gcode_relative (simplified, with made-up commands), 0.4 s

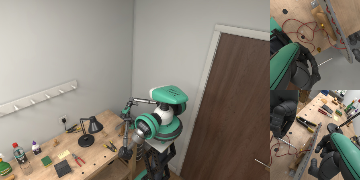R 458 -15 158, -17 9 -98, 1 100 9, 6, tips 18 32 106, 18 63 108, 6 43 74, -10 40 66, -21 39 59. L 350 -23 162, 17 -91 -37, 0 -38 92, 0, tips 18 -39 107, 19 -52 108, 7 -45 63, -10 -43 56, -22 -42 51. Base. Camera -566 968 1406, 58 -62 -52, -72 -70 3

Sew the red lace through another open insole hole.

T1 G91 G1 X0.6 Y0.9 Z-0.3 A0.0 B0.0 C0.0 S6.8
T2 G91 G1 X9.9 Y0.6 Z0.9 A-0.3 B-0.4 C0.5 S0.0
